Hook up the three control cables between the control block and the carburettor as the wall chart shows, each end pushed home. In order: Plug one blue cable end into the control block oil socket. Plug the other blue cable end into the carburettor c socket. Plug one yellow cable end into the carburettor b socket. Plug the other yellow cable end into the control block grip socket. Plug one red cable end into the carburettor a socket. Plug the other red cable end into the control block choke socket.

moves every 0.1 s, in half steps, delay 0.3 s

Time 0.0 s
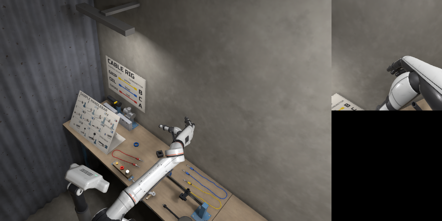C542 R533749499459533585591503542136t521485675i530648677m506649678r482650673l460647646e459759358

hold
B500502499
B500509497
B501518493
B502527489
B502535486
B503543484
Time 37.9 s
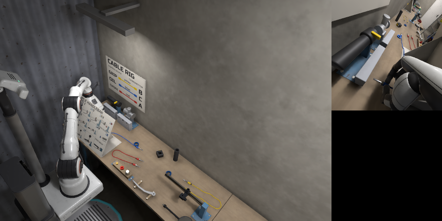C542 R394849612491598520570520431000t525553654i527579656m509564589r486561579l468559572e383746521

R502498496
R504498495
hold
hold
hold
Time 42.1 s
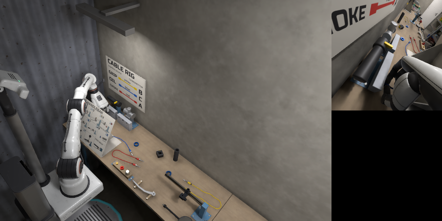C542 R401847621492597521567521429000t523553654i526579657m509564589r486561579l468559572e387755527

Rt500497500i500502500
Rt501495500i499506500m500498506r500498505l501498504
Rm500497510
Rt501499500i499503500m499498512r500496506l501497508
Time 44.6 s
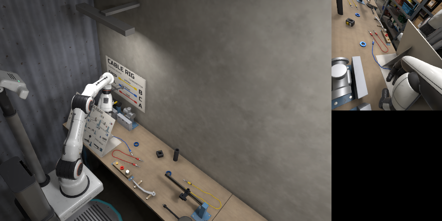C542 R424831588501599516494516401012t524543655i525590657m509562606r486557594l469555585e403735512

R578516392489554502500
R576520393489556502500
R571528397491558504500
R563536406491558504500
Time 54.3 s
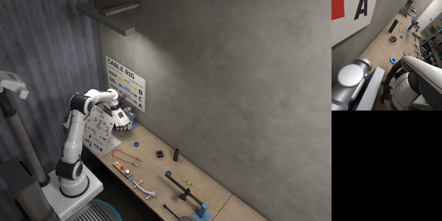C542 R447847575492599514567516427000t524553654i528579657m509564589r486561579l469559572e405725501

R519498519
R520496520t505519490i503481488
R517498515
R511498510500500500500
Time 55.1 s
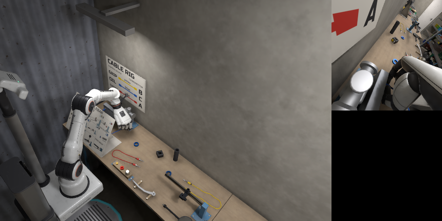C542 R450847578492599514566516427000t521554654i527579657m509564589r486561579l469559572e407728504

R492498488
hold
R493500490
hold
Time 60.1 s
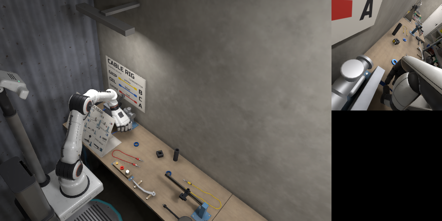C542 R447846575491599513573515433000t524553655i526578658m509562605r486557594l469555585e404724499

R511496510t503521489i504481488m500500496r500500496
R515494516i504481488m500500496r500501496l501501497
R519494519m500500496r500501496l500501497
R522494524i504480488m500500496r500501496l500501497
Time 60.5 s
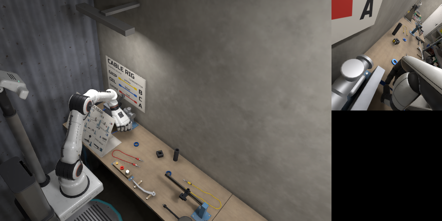C542 R447847575491599512573515433000t524555654i526578656m509562599r486557589l470557580e405724500

R524494525m500500496r500501496l500501497
Rt506521488i504479488m500501496r500501496l500501497
R513494516
R504496507i504478487m500502498r499502498l500501498
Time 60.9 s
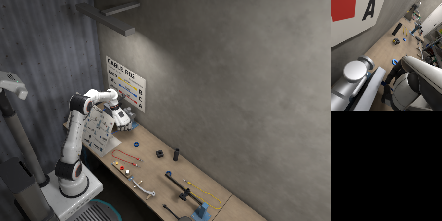C542 R448847576491599512572515432000t521555655i526578657m509562594r486558584l470558576e405726501

R499496498
R492496491
R489496486
R490498488t508523487r500501499
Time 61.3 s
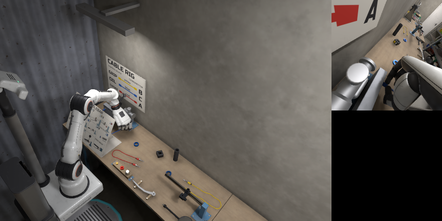C542 R449847576491599513573515433000t517555655i526578657m509563590r486559580l469559573e405725501

hold
hold
hold
Rt504522487i504480488r500501500l500500501
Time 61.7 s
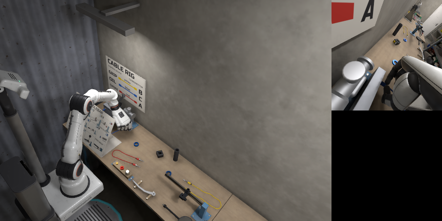C542 R448846575491599513573515433000t522554656i526577657m509564589r486560579l469560572e405724500

Rt502513491i502488492m500498504r500499502l501499502
Rt500499496i500501497m500499506r500497508l501497507
Rt500492499i499509500m500499514r500497512l501497507
Rt500491500i499510500r500498510
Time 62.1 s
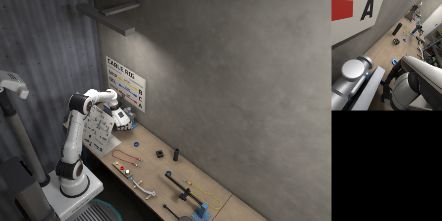C542 R447847575491599513573515433000t524556656i526577657m509564589r486561579l469560572e404724500

Rt500492501r500499506l500500502
Rt500497500i500502500m500500503r500500503l500500502
Ri500499500l500500502
Rt500501500l500500502
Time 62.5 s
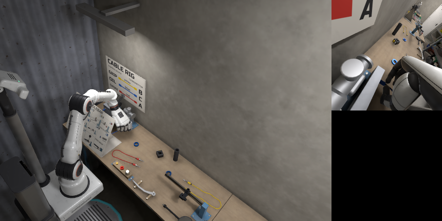C542 R447846575491599513573515433005t525548655i525586656m509562603r486557592l469557580e404724499

Rl501500502
Rl501500502
hold
Rl500499501
R500492496t500496500i499504500l500499501
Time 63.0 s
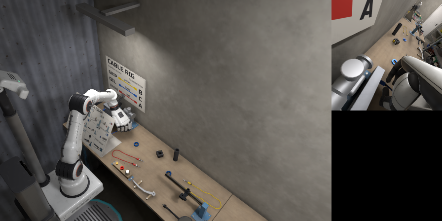C542 R447846575491599513573515433005t524547654i525586656m509562605r486557594l470556583e404724499

R497478492
R496460491501496502500
R499444484502482506500
R515438471502470511500
R547442448501462513500
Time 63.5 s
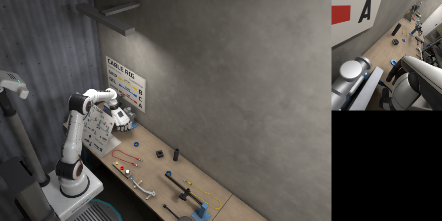C542 R447844574491599513573515434011t524544654i525590656m509562605r486557594l469556584e404723498

R576452429500458514500
R591464420500462512500
R593476418501466509500
R594484417499470506500
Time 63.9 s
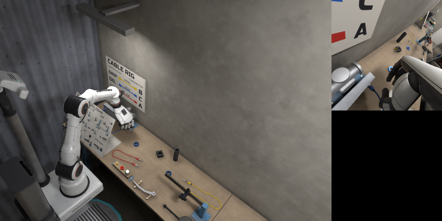C542 R452832566480597510585522453012t524543654i525590656m509562605r486557594l469556584e404716486

R595488419499472503500
R594490420499474503500
R594492420500476500500
R595496419500476500500
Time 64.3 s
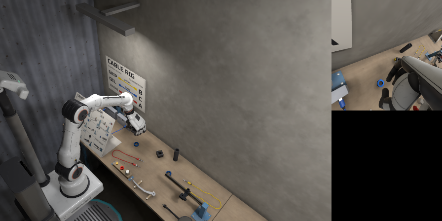C542 R472827548471596504593529476012t524543654i525590656m509562605r486557594l469556584e407711472

R593498423500476500500
R593498423501478497500
R593498423500478496500
R595500419500476496500
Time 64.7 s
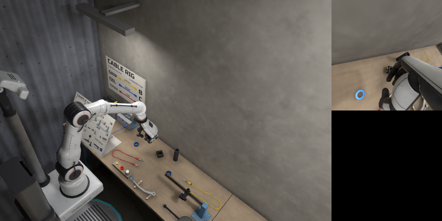C542 R493826531468595498595532495012t524543654i525590656m509562605r486557594l469556584e411710466

R596502421500476496500
R595506422501478494500
R591506424501478494500
R595508422501476494500
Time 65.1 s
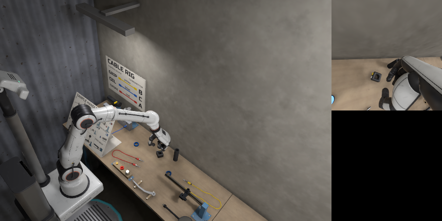C542 R513826514470595493594531512012t524543654i525590656m509562605r486557594l469556584e419712463

R594510425501476494500
R596514424502474492500
R592516428503474491500
R592518428503474491500
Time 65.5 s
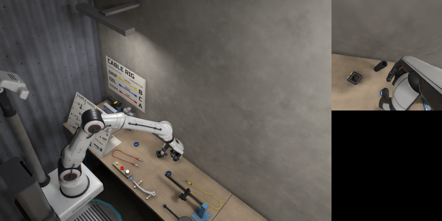C542 R537828494474596487591528532012t524543654i525590656m509562605r486557594l469556584e434717460

R589522428505472492500
R587526429506468491500
R581530433507468488500
R571534440508466487500
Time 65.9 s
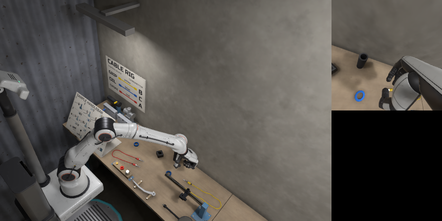C542 R555831480481597485584524548012t524543654i525590656m509562605r486557594l469556584e444724456

R553538454510464489500
R529542472511464491500
R508540487510468493500
R494530502508476495500
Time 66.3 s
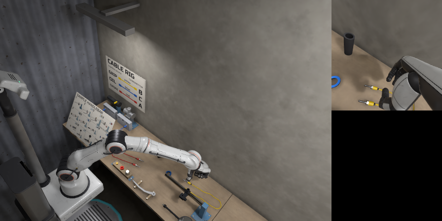C542 R573838466491599486570516569012t524543654i525590656m509562605r486557594l469556584e459737448

R489520505505486497500
hold
hold
R497498502500500500500
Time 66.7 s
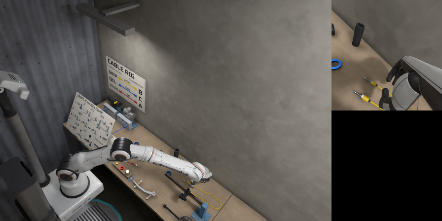C542 R575846464498600491554509584012t524543654i525590656m509562605r486557594l469556584e465745444

hold
R494500502
R484506505
R476516511
R473526513
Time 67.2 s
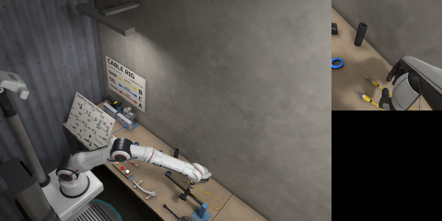C542 R575847464498600491553509584012t524543654i525590656m509562605r486557594l469556584e465746443

R478528510
R486526504
R494522502
R496520500
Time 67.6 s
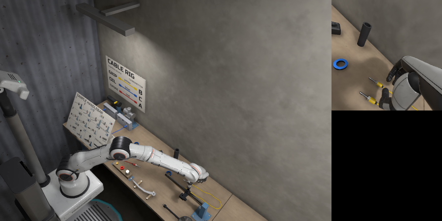C542 R571851466498600491553509584012t524543654i525590656m509562605r486557594l469556584e464743444

R497514499
R497506499
R497500499
hold
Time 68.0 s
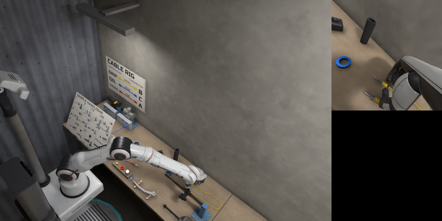C542 R569857467498600491553509584012t524543654i525590656m509562605r486557594l469556584e465744444

Ri500500501
Rt500506500i500497501
Rt500507500i500496500
Rt500505500i501495500
Rt500502500i501495500
Rt500501500
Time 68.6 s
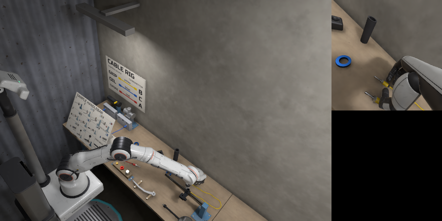C542 R570858467498600491553509584010t524544654i525589656m509562605r486557594l469556584e465745444

Rt500502500i500496500
Rt500503500i500496500
Rt500503500i500496500
Rt500499500i500500501
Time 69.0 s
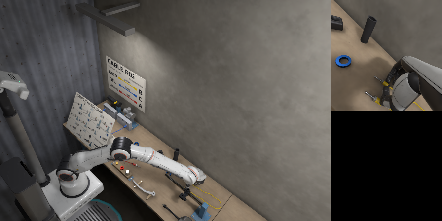C542 R569858467498600491553509584001t525550654i526583656m509562605r486557594l469556584e465745444

Rt500502498i500497498m500500499r500500499l501500499
Rt501506497i501494497m500500495r500500496l501501496
Rt501508496i501492496
R498496501m500500495r500500496l501501496
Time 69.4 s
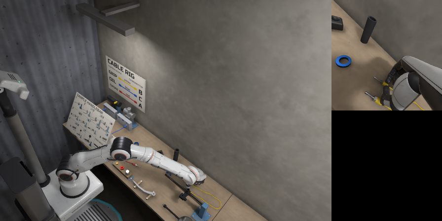C542 R569858467498600491553509584000t524551655i526581657m509562605r486557594l469556584e465745444

R499488503t501508497i501493497m500500496r500500496l501501497
R500478504m500500496r500500496l501501497
R502468506m500500496r500501496l500501497
R502466506i502492496m500500496r500501496l500500497
